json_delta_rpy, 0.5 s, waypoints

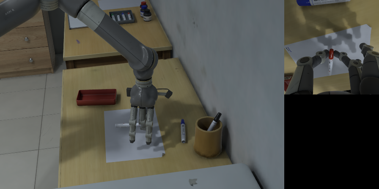R 678 38 49, -1 0 -100, -34 -94 0, 9, tips 0 -19 175, 30 95 176, 0 14 177, -30 95 176. Camera 519 -1202 956, 10 84 -53, 99 -15 -4

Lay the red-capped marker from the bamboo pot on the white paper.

{"arm": {"position": {"x": 0.0, "y": -0.7, "z": -13.0}, "rotation": {"roll": 0.0, "pitch": 0.7, "yaw": -0.5}, "grip": 0.00, "thumb": {"thumb_x": 0.0, "thumb_y": 22.0, "thumb_z": -10.0}, "index": {"index_x": 0.0, "index_y": -0.1, "index_z": 0.1}, "middle": {"middle_x": 0.0, "middle_y": -32.0, "middle_z": -16.0}, "ring": {"ring_x": 0.0, "ring_y": -0.1, "ring_z": 0.1}}}
